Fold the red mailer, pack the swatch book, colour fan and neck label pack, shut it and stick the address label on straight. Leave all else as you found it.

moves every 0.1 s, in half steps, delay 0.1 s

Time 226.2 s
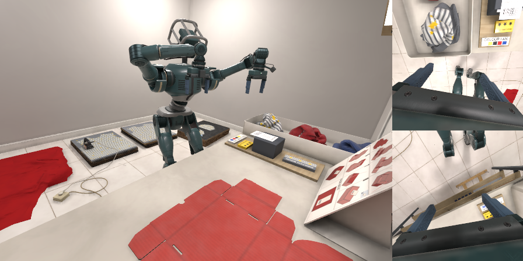C522 R504546499500600500585500552110e431502489 L590543527500600500415500448110e598500601

hold
R500496500 L500496500
R500486500e500486500 L500486500e500486500
R500472500e500470500 L500472500e500470500
R500460500e500460500 L500460500e500460500
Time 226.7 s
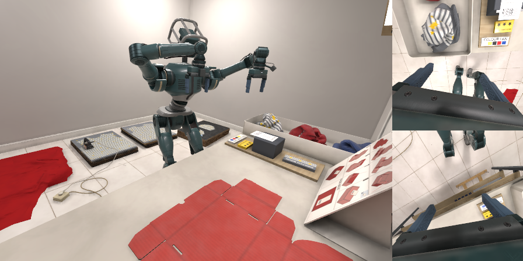C522 R504544499500600500585500552110e431501489 L590541527500600500415500448110e598499601

R500452500e502456500 L500450500e498456500
R500448500e502454502 L500448500e498454500
R500454500e500458500 L498454500e500458500
R500460500e500460500 L500460500e500460500
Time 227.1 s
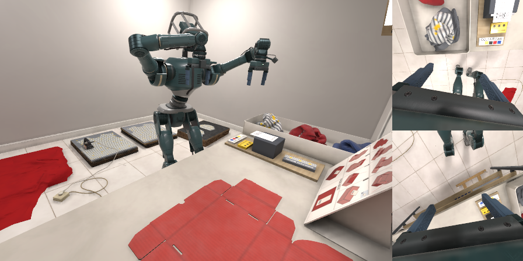C522 R504533499500600500585500552110e431492489 L590530527500600500415500448110e598490601

R500462500e500460500 L500462500e500460500
R500460500e500460500 L500462500e500460500
R500462500e500460500 L500462500e500460500
R500462500e500462500 L500462500e500462500
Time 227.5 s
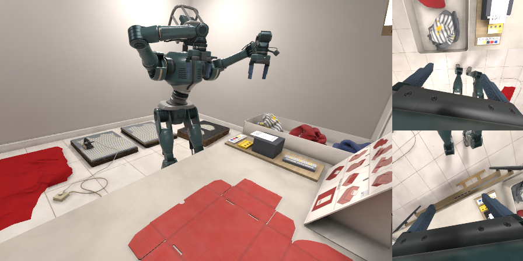C522 R504524499500600500585500552110e431483489 L590521527500600500415500448110e598481601

R500462500e500462500 L500462500e500462500
R500462500e500462500 L500462500e500462500
R500462500e500462500 L500462500e500462500
R500470500e500466498 L500470500e502466500
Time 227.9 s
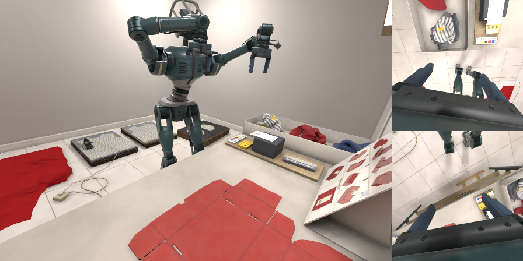C522 R504516499500600500585500552110e431474489 L590513527500600500415500448110e598472601

R500482500e498474498 L500482500e504474501
hold
hold
hold
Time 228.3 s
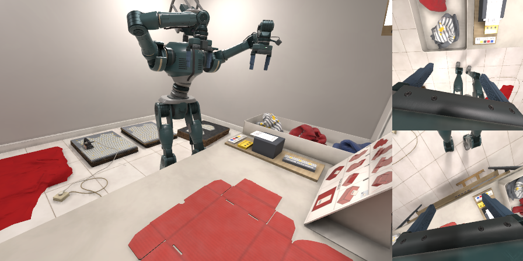C522 R504513499500600500585500552110e430469489 L590510527500600500415500448110e598467601

hold
hold
hold
B501498500
B502496501
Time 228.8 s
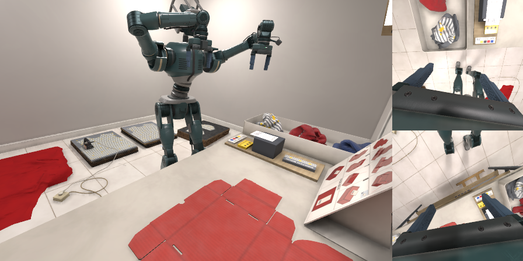C522 R504512499500600500585500552110e430469489 L590510528500600500415500448110e598467601

B502493502
B503491502
B504489503
B505487503
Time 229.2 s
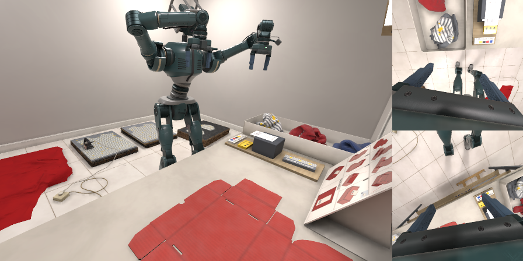C522 R503512497500600500585500553110e429469486 L589510526500600500415500447110e596467600

B506485504
B507483504
B507481505
B508479505
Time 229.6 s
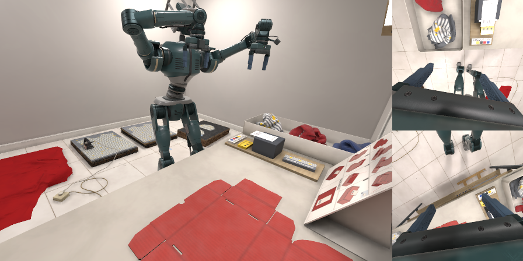C522 R500512492500600500584500554110e426469480 L585510522500600500416500446110e592467595

B509477505
B510475506
B510473507
B511471507
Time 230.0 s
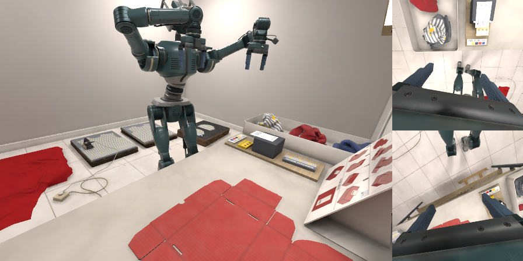C522 R496512485500600500584500555110e422469471 L581510516500600500416500445110e586467589

B511470507
B512469507
B512468508
B513466508
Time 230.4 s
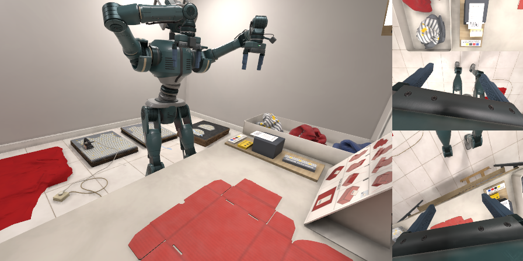C522 R489512473500600500582500557110e416469459 L573510506500600500418500443110e577467580

B514465509
B514464509
B514463509
B514462509
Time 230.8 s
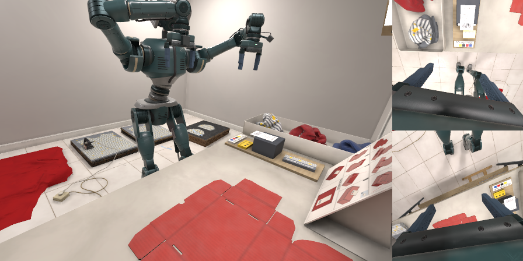C522 R482512460500600500581500559110e410469444 L566510495500600500419500441110e568467570

B515462509
B515461509
B515461510
B515460510
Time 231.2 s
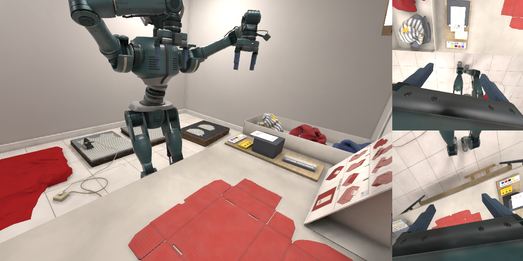C522 R475512446500600500579500561110e403469428 L558510484500600500421500439110e558467558

B516460510
B516460509
B515461509
B515461510
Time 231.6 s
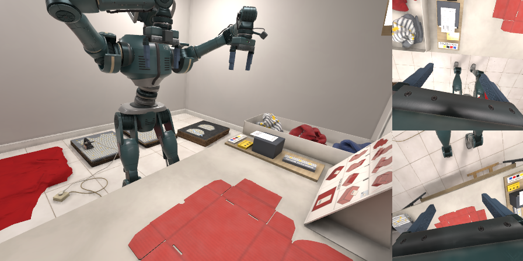C522 R468512431500600500577500564110e397469410 L550510471500600500423500436110e547467545

B515461510
B515461509
B515462509
B514463509
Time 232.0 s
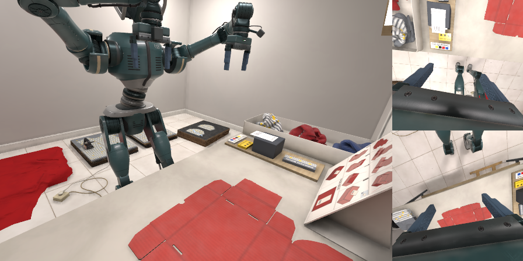C522 R462512416500600500575500566110e391469393 L542510458500600500425500434110e538467532

B514464509
B513464509
B513466508
B513467508
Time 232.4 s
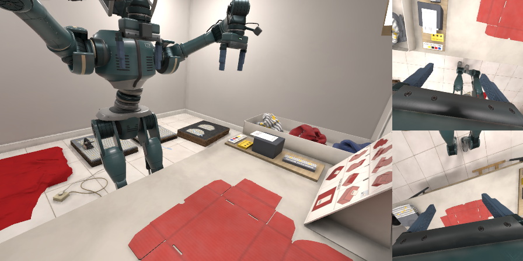C522 R457512402500600500573500568110e387469377 L536510447500600500427500432110e529467521

B513468508
B512469507
B511471507
B510473507
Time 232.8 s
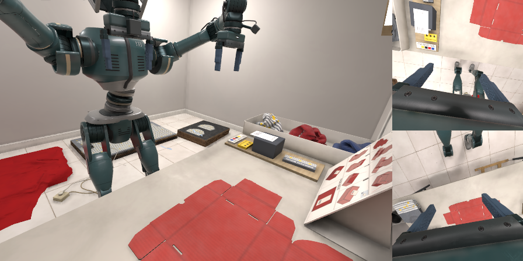C522 R452512389500600500572500570110e383469363 L530510436500600500428500430110e522467510

B509475506
B509476505
B509478505
B508480505
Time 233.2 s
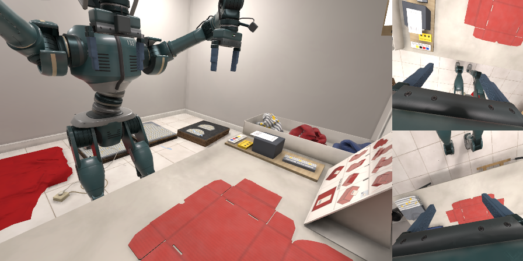C522 R449512379500600500570500571110e380469352 L526510427500600500429500429110e516467501

B507482505
B506484504
B505486503
B504489503
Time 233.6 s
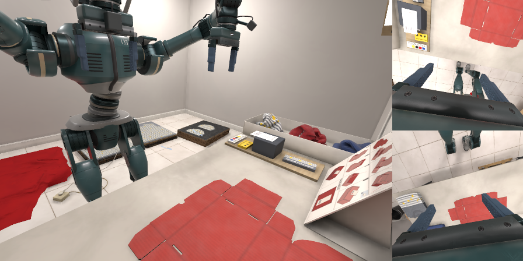C522 R447512372500600500569500572110e378469343 L523510421500600500430500428110e512467494

B503491503
B503493502
B502495501
B501497500
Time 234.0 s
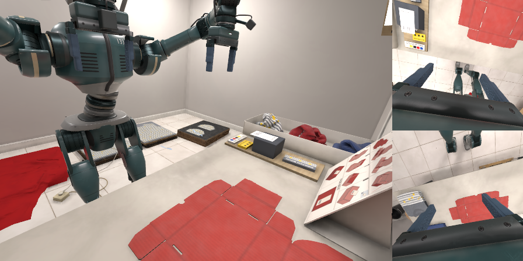C522 R446512368500600500569500573110e377469339 L522510418500600500431500428110e510467491

hold
hold
hold
hold
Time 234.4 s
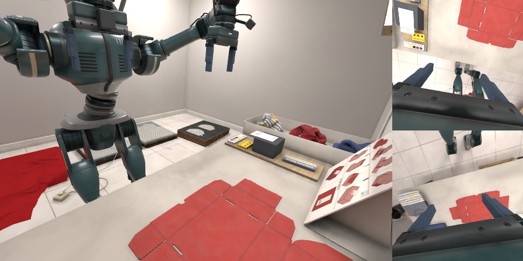C522 R445512367500600500569500573110e377469339 L521509417500600500431500428110e510467491

hold
R516524481503514495500 L513536476495500497500
R535550460506530489490 L528572455487498493486
R543562450507536487500 L534588444486498491500
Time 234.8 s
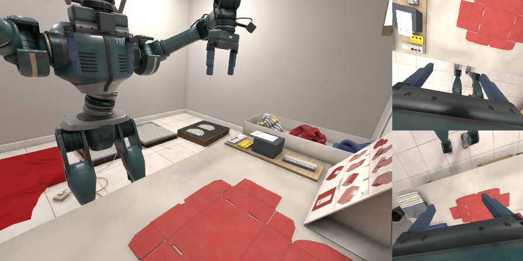C522 R448516365503600501574497567110e377470338 L523515414502600497431499427109e510468490

R543558452507534487484 L534584446486498491479
R540556453507534487500 L531582447486500491500e510530471
R540558453507534485489 L532582445486500491482e508530471
R543560452507534485500 L532584445486498491500e509534469
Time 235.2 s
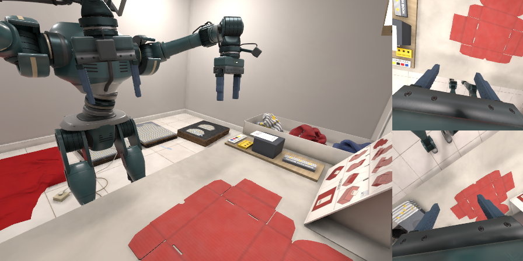C522 R457529354513599505588486545085e377478335 L530533402508599486432495427079e513476484

R542558454507536487489 L534584446486498491481
R540556453507536487500 L534584446486498491500
R540558453507534487489 L534584446486498491481
R540558453507534487500e513528497 L532582445484500490500
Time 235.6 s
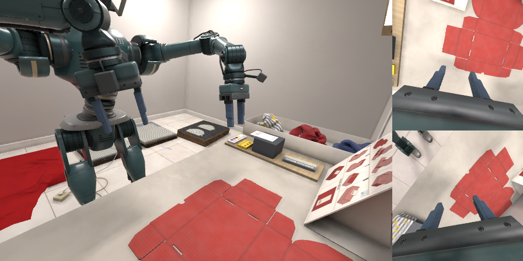C522 R466542344524597505595475519066e378486333 L538552390514596476433492427051e515484476

R540558453507534487489e513526499 L532582445484500490481
R540556453505534485500 L533584448486498491500
R542558454505534485488 L534584446486498491481
R542558454507534487500 L534582446486498491500
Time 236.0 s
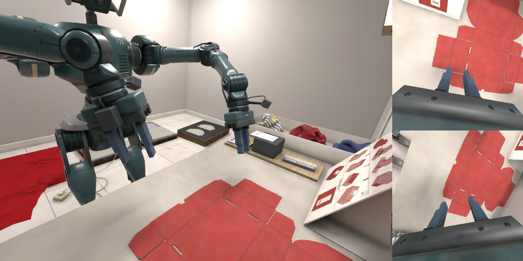C522 R475555334535594502594465493046e381492332 L545570378521592466433489427023e515496467

R540558453507536487489 L531576449486498491481
R540556453507536487500 L519548469
R540556453507534487489 L506516489496500497500
R540556455507534487500
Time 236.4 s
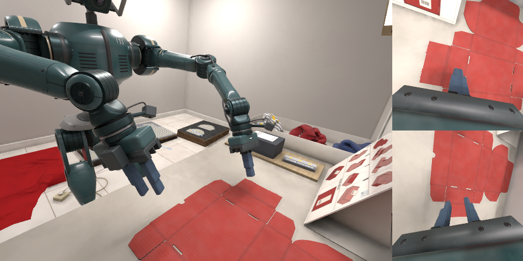C522 R484568323543590497585458467026e386501333 L550583370525588460433486427000e511508458

R542558456505534487488
R542558454505534485500
R538554457507532487500
R522532474504520493500
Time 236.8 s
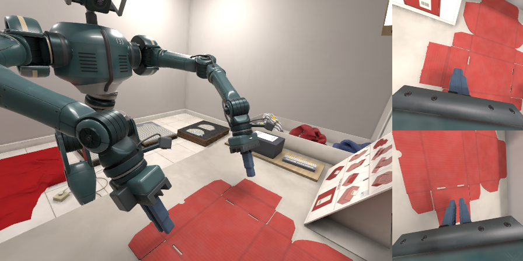C522 R493580313551586489569452445009e394510337 L550583370526588459433486428000e511508458

R508510491501508496500
hold
R500500500500500500491
hold
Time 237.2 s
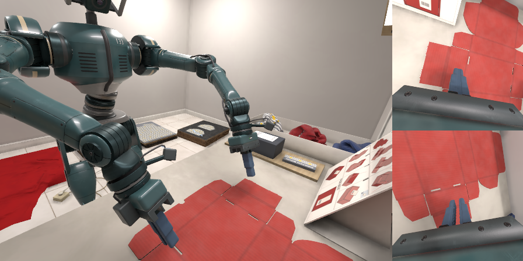C522 R495583311552584487564451440009e398514339 L550583370526588459433486428000e511508458

hold
hold
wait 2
R501538496496500497500 L497538495
R498576491495498495500 L494576491
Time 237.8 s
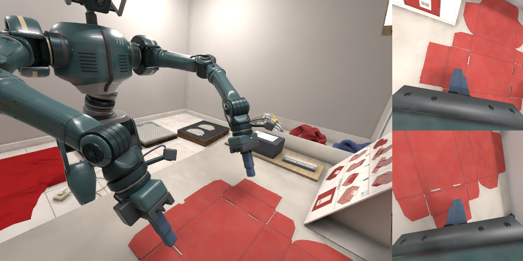C522 R495583311552584487564452440000e398514339 L550583370526588459433486428000e511508458

R495588493495498495500 L492584488
R497572493 L496566491
R498548498498500498500 L496546497
R500532498 L498530500
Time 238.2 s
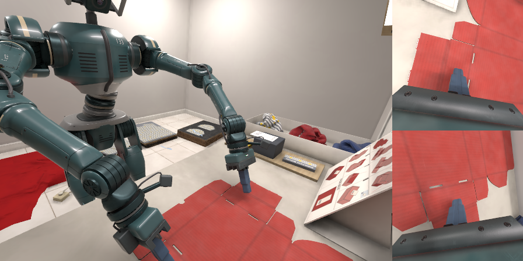C522 R495599310555582485563448443000e400525343 L548599367525588460433486427000e507519452

R500524500 L500522500
R500522502 L500522500500498500500
R500514500
L500512500500500500500
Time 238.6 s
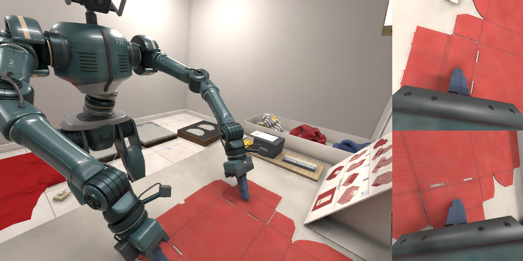C522 R495604309556582485562447443000e402529346 L548604367526588459433486427000e504523450

hold
hold
R488510510500500502500 L487512512
R475510521 L475512523
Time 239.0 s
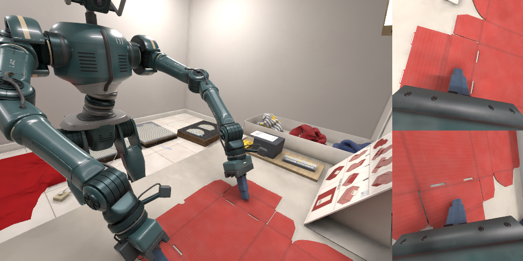C522 R495604309556581484562446443000e402529346 L548604368526587459433486427000e504523450

R460510533 L460512535e526466532
R453510539e460466469 L453512541e527462528
R450512545e459466471 L447514548e523470537
R445512548 L444514552e523488546
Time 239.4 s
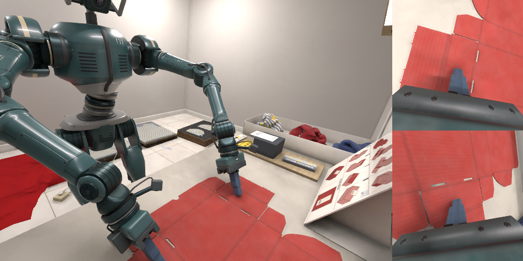C522 R488604315556581484562446443000e394523339 L542604373527587458433486427000e510516457

R440512553501500504500 L440514553e520494549
R438514554 L438514554
R435514556 L435514558
R435512558 L432514559
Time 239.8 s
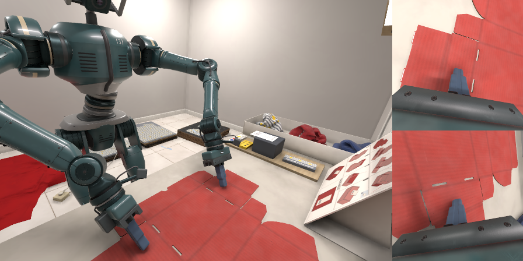C522 R477604325556581483562445444000e383519334 L530603383528587458433486427000e514512467

R433512557 L432514559
R433512557 L432514559
R435512558 L432514559
R435512556502500502500 L434514560
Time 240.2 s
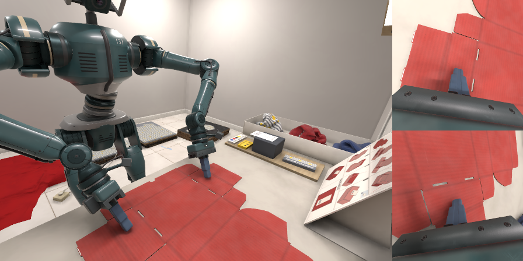C522 R463604337556581484562446444000e369522332 L517603395528586458433486427000e517513477

R435512556 L434514560
R436512554e456508503 L437514558
R440512551e462506504 L440514553
R443512549e464506505 L442514551
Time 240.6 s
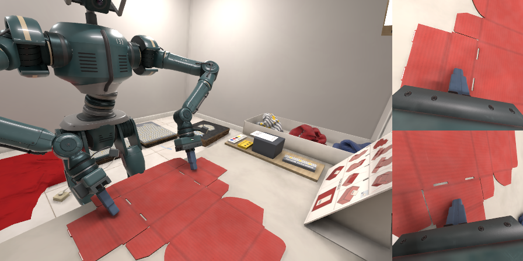C522 R450604348556581484562445444000e358524332 L504603406528586458433486427000e517515486

R445514548e466512507 L445514550
R450514545e458528516 L449514547
R457514538e445548527 L457514538
R462514533e436566542 L462514533
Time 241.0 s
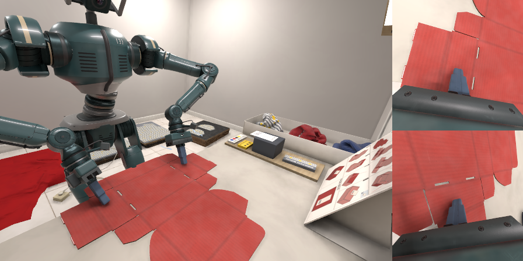C522 R440604357557581484562445444000e350527334 L494603415528586458433486427000e517518490

R471514522e447556540 L472514527
R481514512e475528521 L482514517
hold
R493512503503502505500
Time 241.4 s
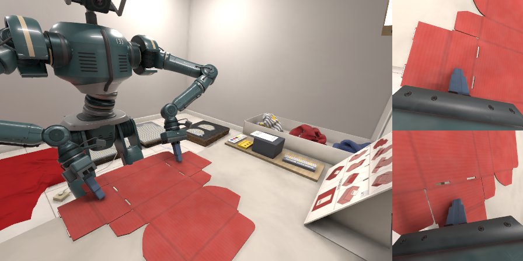C522 R436604361557581484562445444000e339537341 L490604419528586458433486427000e516519492

hold
hold
R499480484508502502500 L483482503509500508500
R508452463512502501510 L469458493514502513500e507462475
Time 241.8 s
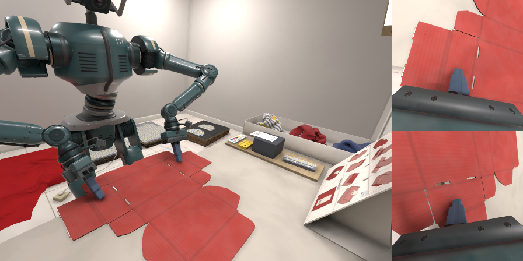C522 R436604361557581484562445443000e340537341 L490604419528586458433486427000e517519492

R524450444520504494507 L458458477515504517500e506460454
R533474441528504492515 L447480472520504523500
R539488441531506490500 L441496469521504525500
R539492441531506490525 L439500469523504525500
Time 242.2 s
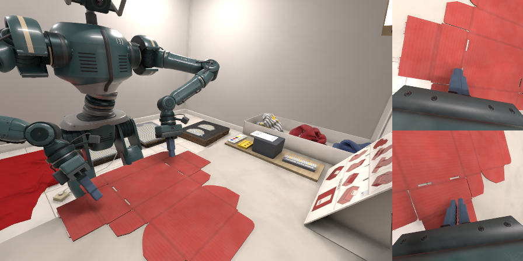C522 R440597351558581494559453434005e338529338 L480597415515594468433486427000e517513483

R538494445531506490500 L439502469524504523500
R538496445531506488520 L439504469522504523500
R538498447533506489500 L441510471519504525500
R538498445531506488517 L446516474518504522500
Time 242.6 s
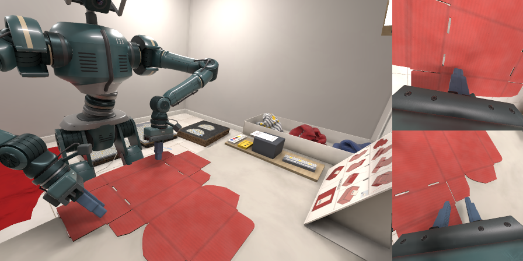C522 R449595338565576509552465422039e343527335 L467597408497599485433487427000e515512468

R538496447531506488500 L467530483514502513500
R538498447531506490517 L487538493505500505500
R538498447531506490500 L498526502
R538498445531506488530
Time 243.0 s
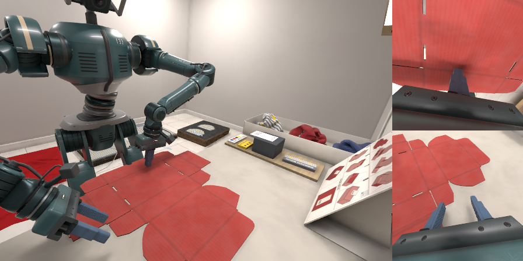C522 R457595325571567523546481413065e352533336 L459603404486599495433486427000e511518460

R537498442531506488500
R533500448529506490500 L500502500
R521500468516506493500
R506500489504504499500
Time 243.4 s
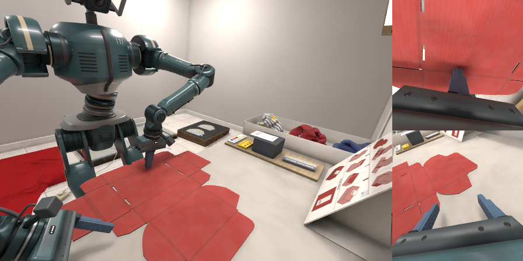C522 R465594313577554534542498409095e368540339 L459604405486599494433486427000e511518460

hold
hold
hold
hold
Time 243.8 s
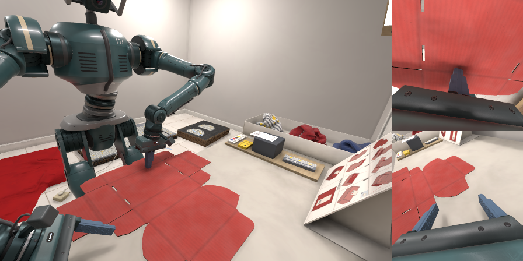C522 R466594312578553534540500408095e370540339 L459604405486599494433486427000e511518460

hold
R500502500
hold
R500502500
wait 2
L500504498
L500508500
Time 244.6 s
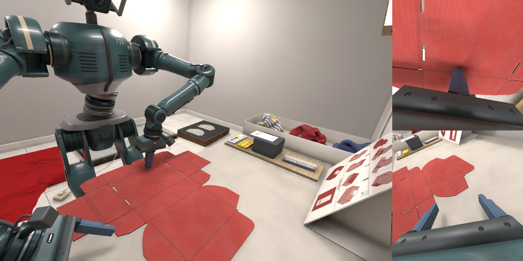C522 R466595312578553534540500408095e370540339 L459604405486599494433486427000e511518460

L500510500
L500514500
L500514500
L502514500
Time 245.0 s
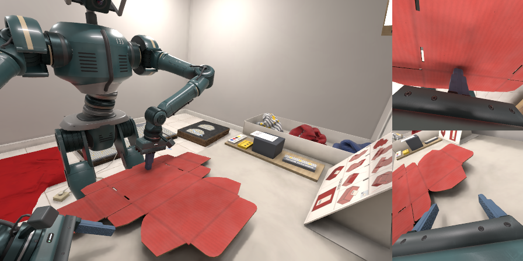C522 R466595312578553534540500408095e370540339 L459606405486599494433486427000e510519460

L502514498
R504500503500500498500 L502512498
R529498518504500491500 L502508500
R556498536508500483500
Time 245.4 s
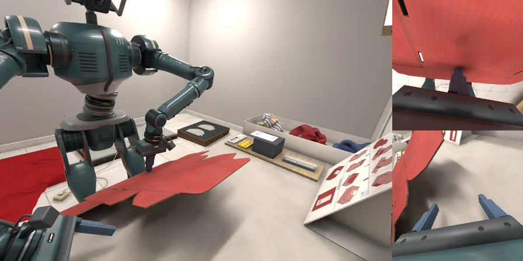C522 R467595312578552534540500408095e370540339 L460608404486599494433486427000e510520460

R569498543508500481500
R569496541508498481500
R572498538508498483500
R569500533507498485500
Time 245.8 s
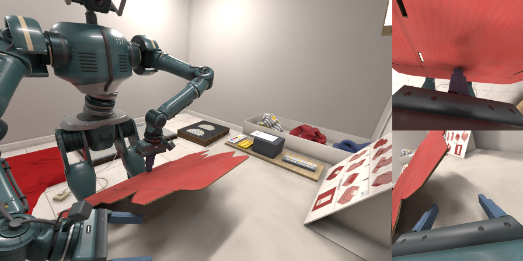C522 R480594321584540537541500409095e380545344 L460608404486599494433486427000e510521460

R543500521504498491500
hold
R500500498
hold
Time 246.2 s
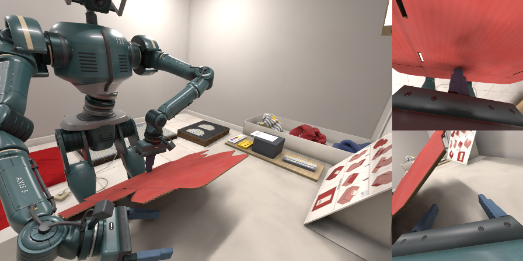C522 R489594325586533540542500409095e391545349 L460608404486599494433486427000e510521460

hold
L498494502
L498484502500500498500
L502474498492498488500
